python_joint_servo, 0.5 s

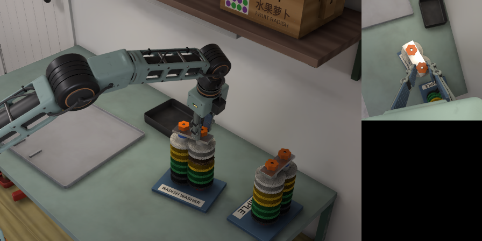R joints 32 55 25 52 -3 70 -108, 689 -167 238, 17 26 -95, 98 -1 17, 34. Torso joints 424. Base. Camera -165 -939 1116, 57 57 -59, 71 -70 0
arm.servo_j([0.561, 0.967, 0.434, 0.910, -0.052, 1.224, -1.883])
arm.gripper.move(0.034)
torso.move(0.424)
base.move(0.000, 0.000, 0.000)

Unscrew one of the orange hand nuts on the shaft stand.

arm.servo_j([0.569, 0.983, 0.459, 0.887, -0.071, 1.247, -2.003])
arm.gripper.move(0.042)
